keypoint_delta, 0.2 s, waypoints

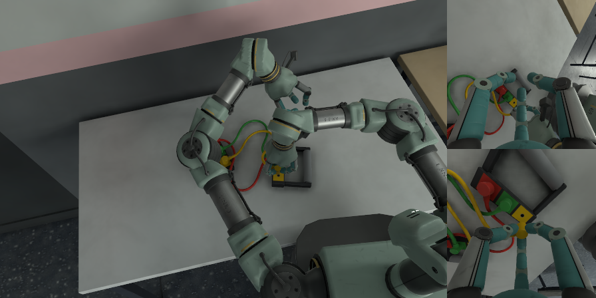R 104 959 480, -2 100 -1, 10 -1 -100, 14, tips 0 -14 145, 13 8 145, -14 8 146. L 166 831 627, 55 83 -4, 82 -55 -13, 25, tips 0 20 146, 17 -10 146, -18 -10 146. Base. Camera 1044, -6 86 50, 100 7 0

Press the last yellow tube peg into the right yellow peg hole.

R505524503500500518504500486t500530479i464480467m538477463 L501500500503497500495502501t500500500i501500500m500500500
